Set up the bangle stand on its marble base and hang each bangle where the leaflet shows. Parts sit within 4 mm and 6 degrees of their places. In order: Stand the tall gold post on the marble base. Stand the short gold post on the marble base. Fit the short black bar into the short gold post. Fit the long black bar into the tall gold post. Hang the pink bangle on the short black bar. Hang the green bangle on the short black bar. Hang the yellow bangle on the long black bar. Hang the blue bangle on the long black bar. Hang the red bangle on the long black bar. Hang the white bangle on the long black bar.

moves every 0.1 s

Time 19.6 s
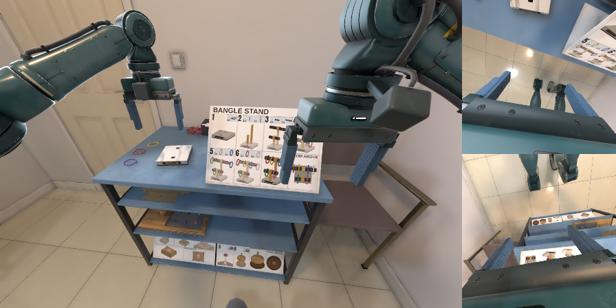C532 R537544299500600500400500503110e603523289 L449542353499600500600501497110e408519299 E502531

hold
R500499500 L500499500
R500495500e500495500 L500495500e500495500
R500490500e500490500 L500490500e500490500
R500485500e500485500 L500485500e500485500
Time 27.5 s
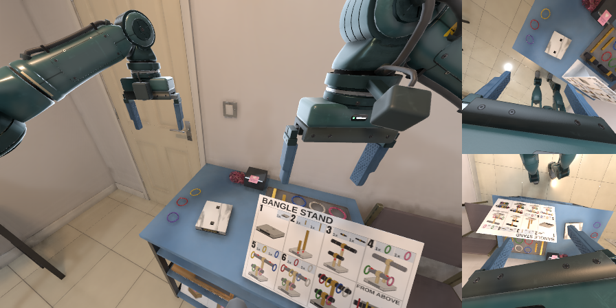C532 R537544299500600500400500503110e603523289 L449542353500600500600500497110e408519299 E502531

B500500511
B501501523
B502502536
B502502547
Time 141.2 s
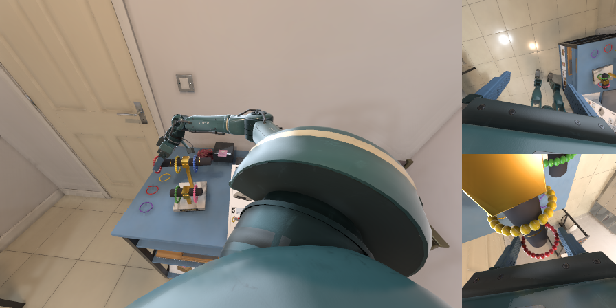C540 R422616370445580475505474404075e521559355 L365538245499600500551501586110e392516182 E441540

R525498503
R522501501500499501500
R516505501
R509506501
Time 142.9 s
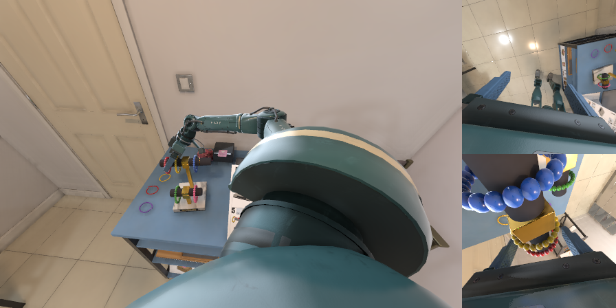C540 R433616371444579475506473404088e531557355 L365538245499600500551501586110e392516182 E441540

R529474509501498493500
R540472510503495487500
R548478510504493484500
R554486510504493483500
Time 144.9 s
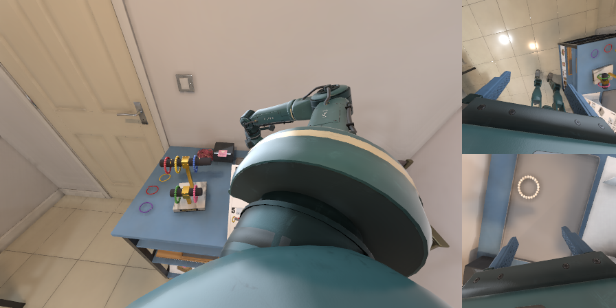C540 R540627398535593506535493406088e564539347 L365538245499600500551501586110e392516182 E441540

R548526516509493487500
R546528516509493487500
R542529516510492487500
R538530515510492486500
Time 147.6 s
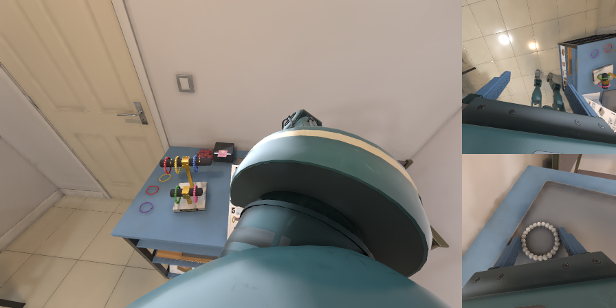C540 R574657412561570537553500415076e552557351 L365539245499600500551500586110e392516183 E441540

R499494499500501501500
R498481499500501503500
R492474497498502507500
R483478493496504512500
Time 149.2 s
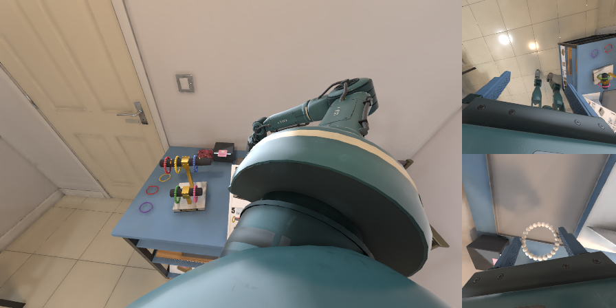C540 R526631390490599507526510404076e572534341 L365538245499600500551501586110e392516182 E441540

R458481482494504519500
R459480483494505519500
R460480483494505519500
R460480484495504518500
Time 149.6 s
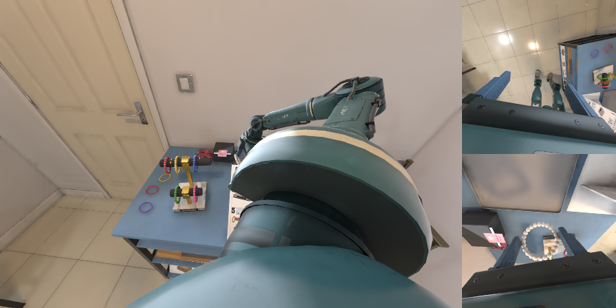C540 R510624384467594502518508402076e574533339 L365538245499600500551501586110e392516182 E441540

R461481484494504518500
R463482485494504519500
R467485487494504518500
R471488489495504517500
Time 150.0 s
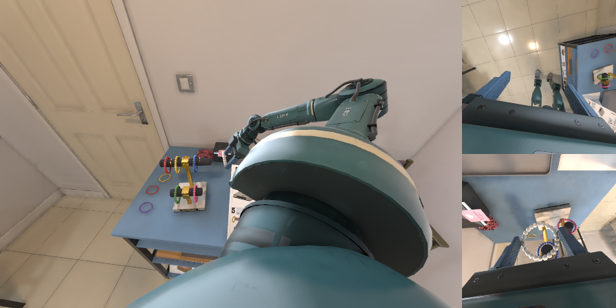C540 R494616377443582497511504401076e575534338 L365538245499600500551501586110e392516182 E441540

R477494492496503513500
R483501495498502508500
R489504498499501504500
R495503499
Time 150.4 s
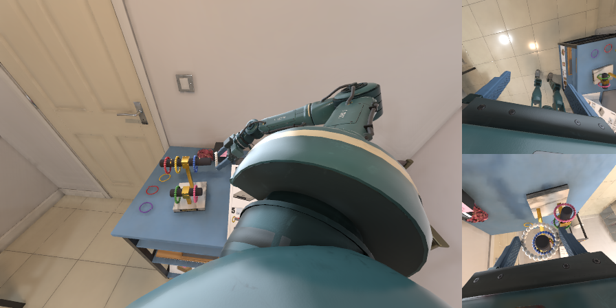C540 R485615374431572496506500400076e574536339 L365538245499600500551501586110e392516182 E441540

R499502500
R500501500
hold
hold
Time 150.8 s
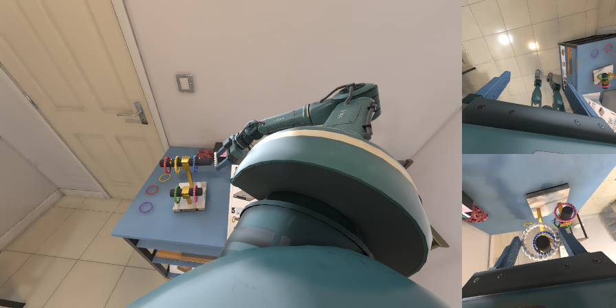C540 R484615374430572496506500400076e574536340 L365538245499600500551501586110e392516182 E441540

R489501498500500501500
R479503496500500502500
R474503496
R477503498
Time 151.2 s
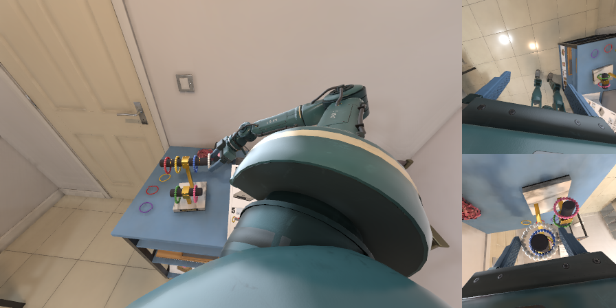C540 R476616373429570496506500400076e570538342 L365538245499600500551501586110e392516182 E441540

R484504499
R491506500
R497505501
hold
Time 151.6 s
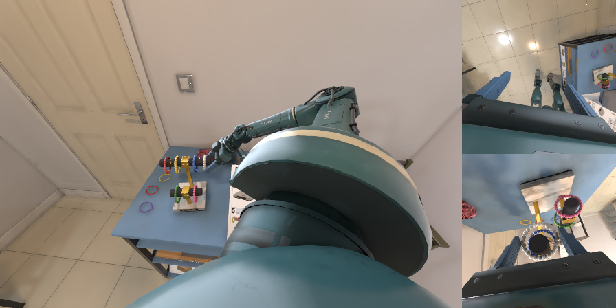C540 R473618373429570496506500400076e567539345 L365538245499600500551501586110e392516182 E441540

hold
hold
R500500500500500500519
hold
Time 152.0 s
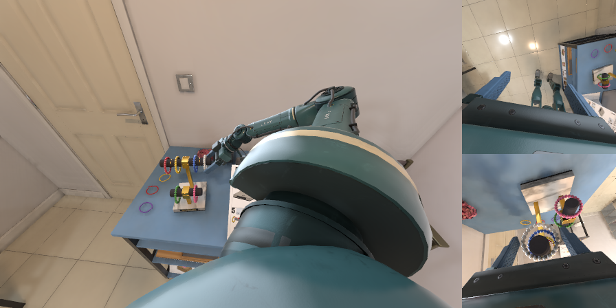C540 R473618373429570496506500400087e567539345 L365538245499600500551501586110e392516182 E441540

hold
hold
hold
R500499500
R505495500
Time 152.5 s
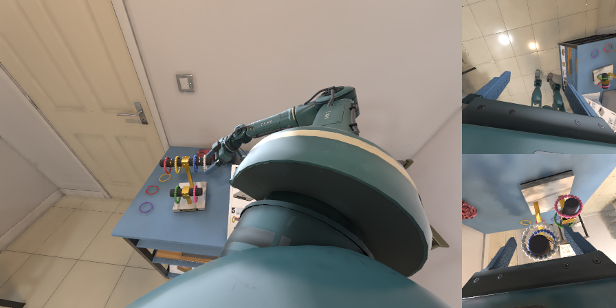C540 R473618373429570496506500400095e567539345 L365538245499600500551501586110e392516182 E441540

R513487500
R522478501e521494485
R530470502
R535466502
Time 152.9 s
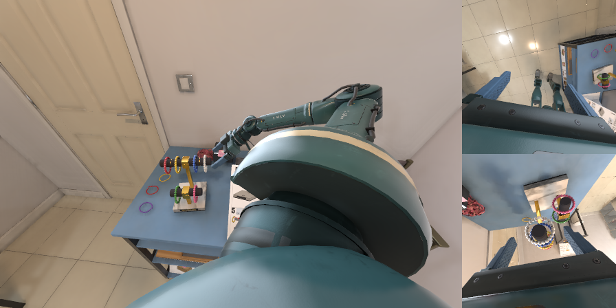C540 R483608374429570496506500400095e575536339 L365538245499600500551501586110e392516182 E441540

R536465502
R534466502
R531469502
R525475501
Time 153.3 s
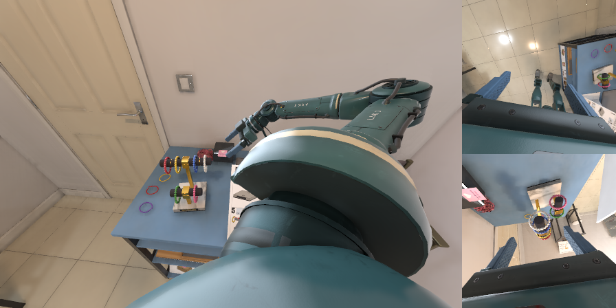C540 R497594375429570496506500400095e585531328 L365538245499600500551501586110e392516182 E441540

R517484501
R510491501e505501493
R505496501e503502496
Re501501499
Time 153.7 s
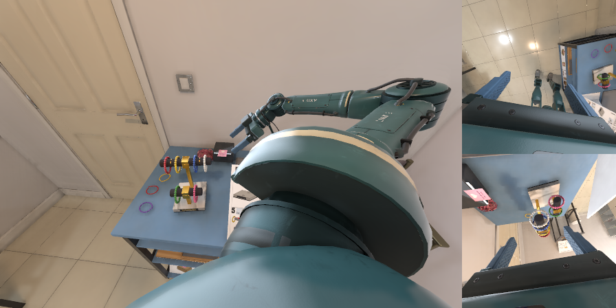C540 R501590375429570496506500400095e588530324 L365538245499600500551501586110e392516182 E441540

R500499500
hold
hold
hold
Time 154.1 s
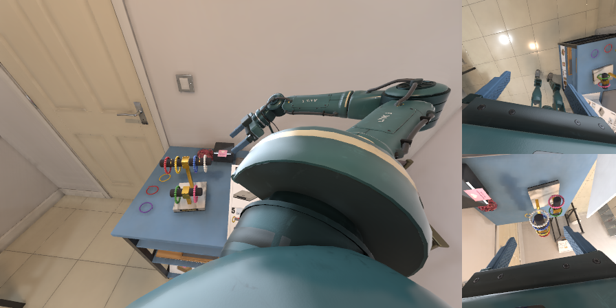C540 R501590375429570496506500400095e588530324 L365538245499600500551501586110e392516182 E441540

hold
hold
hold
hold
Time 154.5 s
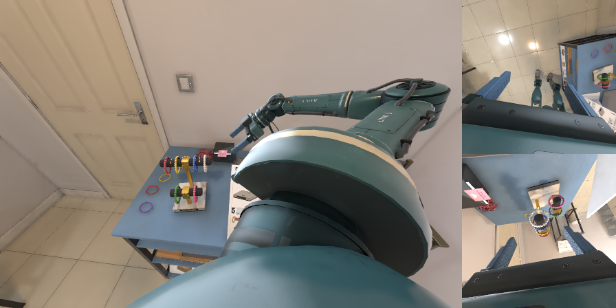C540 R501590375429570496506500400095e588530324 L365538245499600500551501586110e392516182 E441540

done
